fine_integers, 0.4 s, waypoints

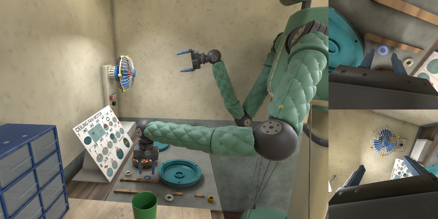R 701 1 1347, 98 11 -17, -10 -42 -90, 110. L 732 514 870, 0 0 -100, 97 26 0, 48. Base. Camera 401 1270 1403, 30 -92 -27, -95 -31 0
70071,128,134650,-16919,9636,-13284,11000,73226,51435,86992,19135,24882,-20,4845,0,0,0

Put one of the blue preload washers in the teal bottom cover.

70088,138,134645,-16921,9636,-13285,11000,73084,51306,84397,19139,24881,-17,4845,1,-9,-2
